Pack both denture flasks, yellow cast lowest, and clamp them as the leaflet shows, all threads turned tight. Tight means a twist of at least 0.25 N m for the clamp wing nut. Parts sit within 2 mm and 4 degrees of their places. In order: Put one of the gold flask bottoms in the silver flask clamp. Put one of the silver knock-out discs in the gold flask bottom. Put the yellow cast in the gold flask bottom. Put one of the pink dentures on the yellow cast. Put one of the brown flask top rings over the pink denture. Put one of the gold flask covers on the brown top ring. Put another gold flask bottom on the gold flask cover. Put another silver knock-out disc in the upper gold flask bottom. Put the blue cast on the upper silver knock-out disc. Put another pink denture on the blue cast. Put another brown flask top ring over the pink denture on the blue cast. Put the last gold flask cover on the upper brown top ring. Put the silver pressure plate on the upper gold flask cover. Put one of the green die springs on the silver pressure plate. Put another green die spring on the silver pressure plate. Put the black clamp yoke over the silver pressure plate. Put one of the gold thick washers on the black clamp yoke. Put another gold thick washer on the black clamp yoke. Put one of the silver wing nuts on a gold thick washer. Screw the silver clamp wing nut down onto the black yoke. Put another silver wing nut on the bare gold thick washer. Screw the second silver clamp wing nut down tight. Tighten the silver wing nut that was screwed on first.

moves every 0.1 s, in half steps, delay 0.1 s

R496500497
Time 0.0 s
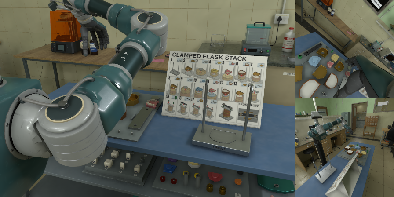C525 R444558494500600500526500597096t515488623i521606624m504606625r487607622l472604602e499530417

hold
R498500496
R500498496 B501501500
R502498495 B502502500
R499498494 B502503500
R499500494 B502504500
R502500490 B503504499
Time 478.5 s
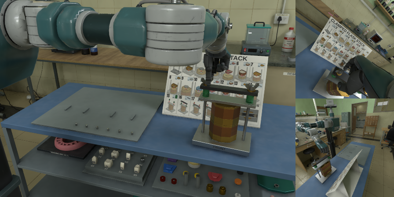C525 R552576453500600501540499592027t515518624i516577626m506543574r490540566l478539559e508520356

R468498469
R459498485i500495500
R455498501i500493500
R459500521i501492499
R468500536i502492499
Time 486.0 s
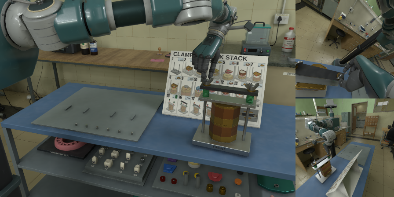C525 R550576458499600500432500426013t515527625i515566625m506543574r490540567l479539560e523512412

R496498498501500498500
hold
hold
hold
R496500498500532500500
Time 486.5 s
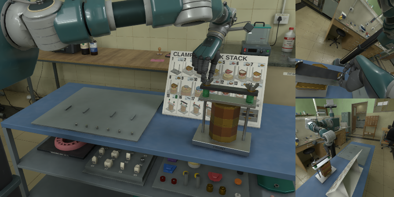C525 R550577458500600501432500426013t515527625i515566625m506543574r490540567l479539560e523512412

R496500498500562500500
R497500496500578500500
R496498498500578500500
R496498498500578500500i499500500
R496498500500578500500t500500499
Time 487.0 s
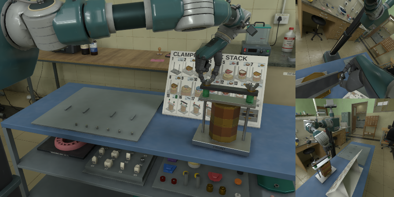C525 R550577458500600500404500472013t515527625i516567625m506543574r490540567l479539560e524515408

R496498500500578500500
R496498500503580499500i499499500
R496498498503580499500
R496498498502574501500
R497498501500548500500t501505499i500495499m500500499r500500499l500500499
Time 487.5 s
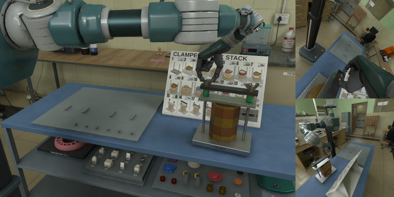C525 R550577458500600501408500539013t514527624i515566625m506543574r490540567l479539560e523520392

Rt502509498i501491497m500500497r500500497l501500497
hold
Ri501493498m500500497r500500497
Rt501503500i500495499m500500497r500500497l501500497
R497498496500512500500m500500497r500500497
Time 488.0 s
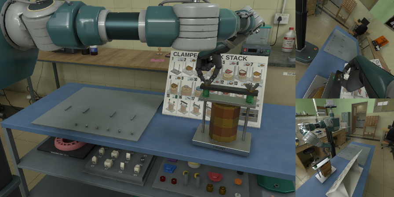C525 R550577459500600500414500552006t515532623i516563624m506543571r490540563l479539557e522522387

R497498496500532500500i500496499m500500497r500500497
R499498497500550500500t501501500i500497500m500500497r500501497l500500498
R499498497500556500500t502500500i500498500m500501498r500501499l500501499
R499498497501544498500t501499501i499500500m500501500l499501500
R498498499501524498500t501498501m500500502r499501502l500500501
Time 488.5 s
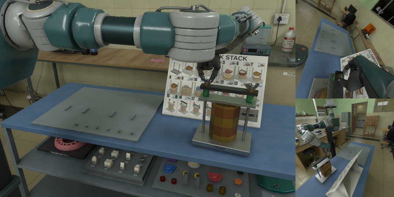C525 R550576459499600500436499577007t513531623i516564625m507544567r491541560l479540554e520525379

Ri499500500m500499503l500500502
R498500499t502498500i499500500m500499503r500500503l500499502
Ri499501500m500500503l500500502
R499500497500504500500r500499502e499506502
R499500497500522500500m500500502l501500502e492516483
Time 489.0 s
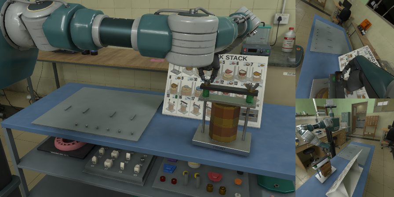C525 R550576458500600501441499581009t513530624i516564625m507543571r490541563l478540557e519526376

R498498499500540500500r500500501
R498498499500542500500t502499501r500500501
R498498499500536500500m500500501
R498500499501530498500r500500501
R498500499501526498500
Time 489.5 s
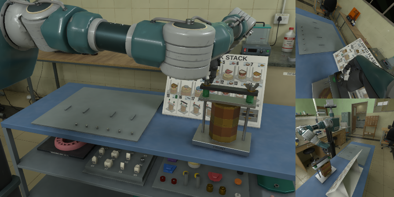C525 R550576458499600501467499594010t512529624i516565625m507543572r490540564l479539558e516529370

R498498499500516500500
R500500500500508500500
R500500500
hold
Rt503500500
